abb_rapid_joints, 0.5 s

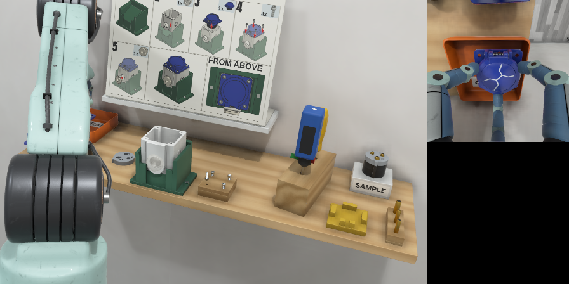R joints -32 47 55 -5 70 -26, 532 347 59, -1 0 -100, 50 86 0, 64, tips 0 -40 146, 36 20 146, -33 19 146. Torso joints 205. Base. Camera -482 -350 591, 85 26 -46, 32 -95 6
MoveAbsJ [-32.3,47.2,54.7,-5.2,70.0,-26.1], vmax, fine, tool0;
g_MoveTo 63.5;
Set_thumb [0.0,-39.9,145.9];
Set_index [36.2,20.2,146.0];
Set_middle [-32.5,19.4,145.5];
Set_torso [205.0];
Set_base [0.0,0.0,0.0];

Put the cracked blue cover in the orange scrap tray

MoveAbsJ [-32.3,47.2,55.0,-5.2,69.6,-26.1], vmax, fine, tool0;
g_MoveTo 72.0;
Set_thumb [0.0,-45.3,146.2];
Set_index [40.4,22.7,146.5];
Set_middle [-35.8,21.4,145.8];
Set_base [-0.1,0.1,0.0];
